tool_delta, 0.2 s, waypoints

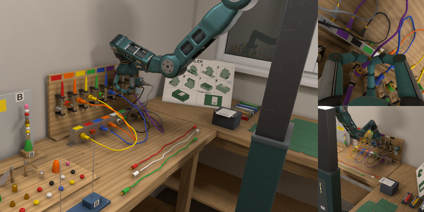R -111 398 1293, 3 100 -2, -44 0 -90, 7, tips 0 -18 137, 7 4 135, -8 5 135. Base. Camera 1403, 3 32 95, 99 -10 0

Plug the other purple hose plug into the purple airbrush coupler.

R483497499500500499493t500512493i489494491m510494492 B500500500
